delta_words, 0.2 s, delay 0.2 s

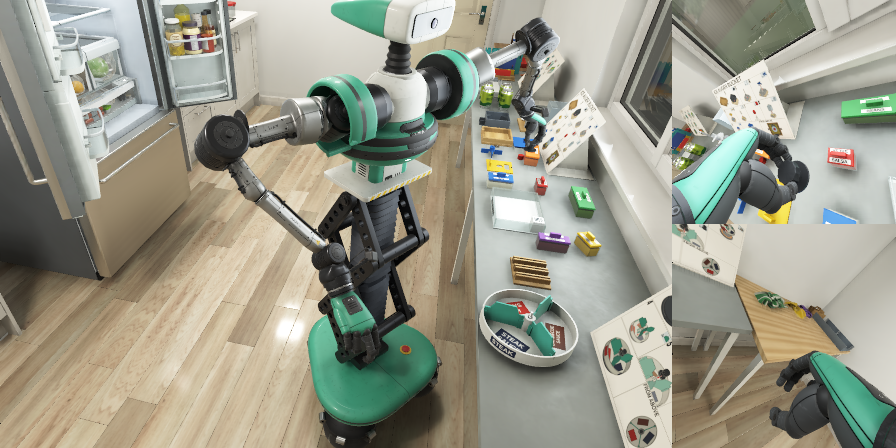R 81 807 662, 9 98 -15, 49 -18 -85, 29, tips 15 25 124, 23 69 125, 7 69 126, -10 40 66, -22 39 60. L 791 747 1645, 0 100 1, -89 1 -45, 26, tips 15 -27 124, 24 -68 125, 6 -68 125, -10 -42 56, -22 -42 51. Base. Camera 943, 1 58 82, 100 -2 0

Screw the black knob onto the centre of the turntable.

R away 1 L away 1 close 15t501486496i499507498m500506498r500501500l501501500 B520470498
